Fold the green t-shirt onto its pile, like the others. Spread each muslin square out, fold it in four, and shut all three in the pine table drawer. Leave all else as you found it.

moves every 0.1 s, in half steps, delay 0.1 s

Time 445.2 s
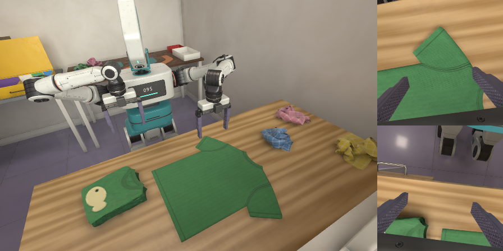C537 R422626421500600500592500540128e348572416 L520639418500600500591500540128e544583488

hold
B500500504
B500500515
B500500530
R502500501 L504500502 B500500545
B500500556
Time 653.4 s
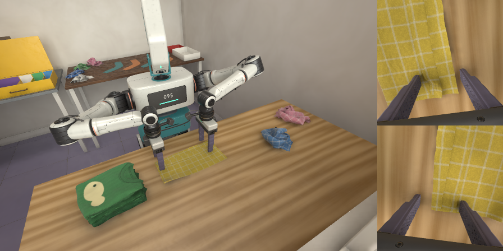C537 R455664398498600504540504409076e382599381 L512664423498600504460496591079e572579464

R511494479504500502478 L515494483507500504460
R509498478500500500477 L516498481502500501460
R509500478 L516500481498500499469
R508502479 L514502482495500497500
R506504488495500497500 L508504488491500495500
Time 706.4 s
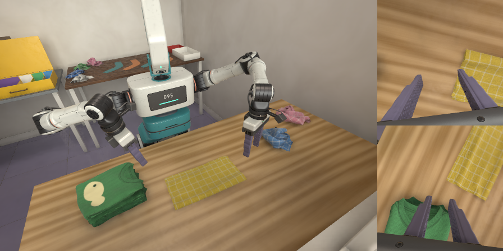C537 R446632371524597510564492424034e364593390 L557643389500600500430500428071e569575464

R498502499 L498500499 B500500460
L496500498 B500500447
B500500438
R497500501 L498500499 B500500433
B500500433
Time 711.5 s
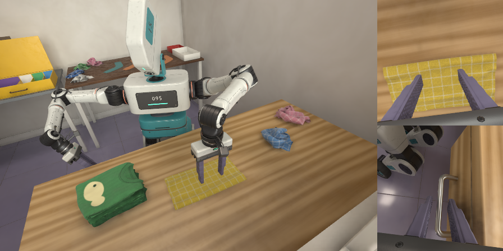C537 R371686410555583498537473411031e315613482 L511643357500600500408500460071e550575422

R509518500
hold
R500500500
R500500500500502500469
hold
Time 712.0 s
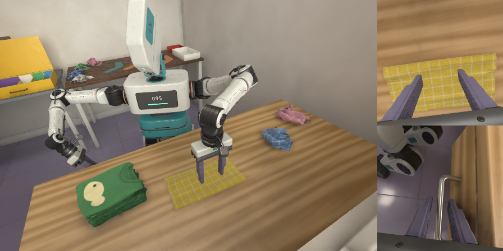C537 R373690410555583498537473411031e315613481 L511643357500600500408500460071e550575422

hold
hold
hold
hold
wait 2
R499500502
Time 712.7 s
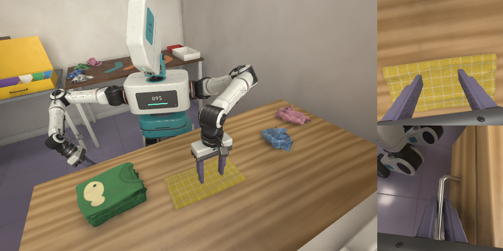C537 R373690410555584498537473411013e315613481 L511643357500600500408500460071e550575422

R497500505
R495500509
R495500509
hold
R498500504
hold
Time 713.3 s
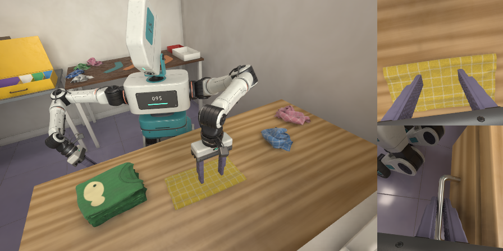C537 R373690411555584498537473411013e315612482 L511643357500600500408500460071e550575422

hold
R493500514
R485500530e505506538 Le501500498
R479500541e507508553
R477500545
R474500552
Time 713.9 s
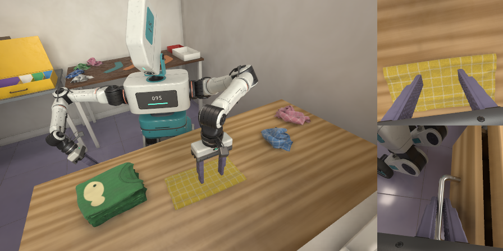C537 R370690416555584498538473411013e316613488 L511643357500600500408500460071e550575422

R471500557
R469500561
R468500562
R467500564e528498568
R468500562e530500565
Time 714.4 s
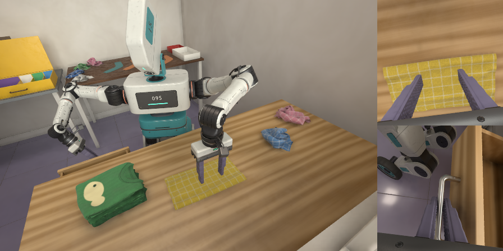C537 R363690432555584497538473412013e321612506 L511643357500600500408500460071e550575422

R469500561e531498558
R470500559
R473500554
R474498547
R477500540
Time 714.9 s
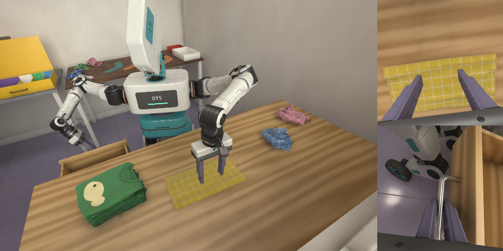C537 R355690448555584497538473411013e329611521 L511643357500600500408500460071e550575422

R481498533
R488500519
hold
hold
R494500508
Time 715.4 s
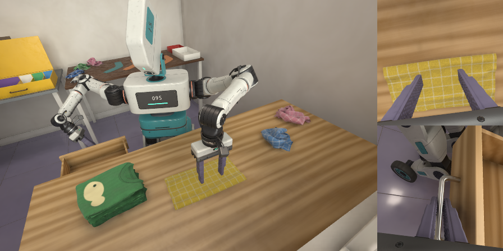C537 R352690455555584497538473411013e333610526 L511643358500600500408500460071e550575422

R489500517
R486500524e514506516
R486500524e514504516
R485500526
R484500528
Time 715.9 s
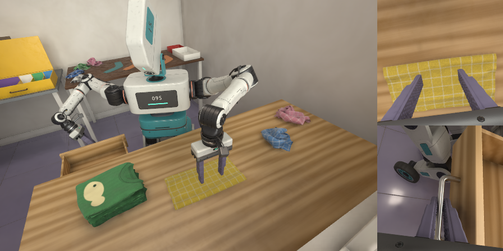C537 R349690460555584498538473411013e336610529 L511643357500600500408500460071e550575422

R483500529
R483500529
R483500529
R484500528
R486500524
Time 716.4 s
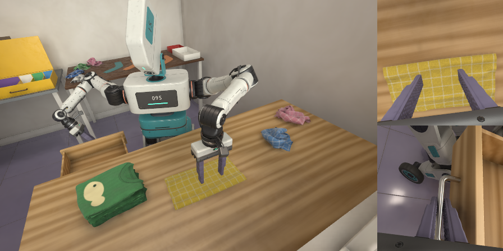C537 R345690468555584497538473412013e340608533 L511643357500600500408500460071e550575422

R488500519
R492500512
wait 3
R498500499501504498517
hold
hold
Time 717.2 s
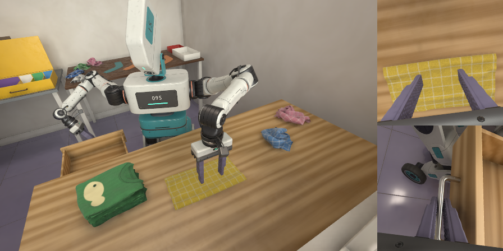C537 R344690472555584497538473412013e342607535 L511643357500600500408500460071e550575422

hold
hold
hold
R487484500
R463458502e496494496
